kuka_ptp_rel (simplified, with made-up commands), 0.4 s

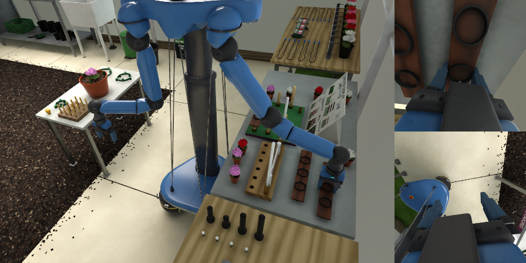R joints 52 -8 114 0 -105 -52, 266 -450 66, 0 0 -100, 0 -100 0, 94. L joints 80 34 48 0 -81 99, 173 749 19, 0 0 -100, 1 100 0, 55. Torso joints 678. Base. Camera 1089 573 1097, -67 -35 -66, -40 91 -8

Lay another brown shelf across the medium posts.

R: PTP_REL {A1 0.05, A2 0.03, A3 -0.07, A4 0.02, A5 0.03, A6 -0.04}
L: PTP_REL {A1 -0.32, A2 -0.68, A3 7.10, A4 0.00, A5 -6.42, A6 0.58}
L: GRIP(45.5)
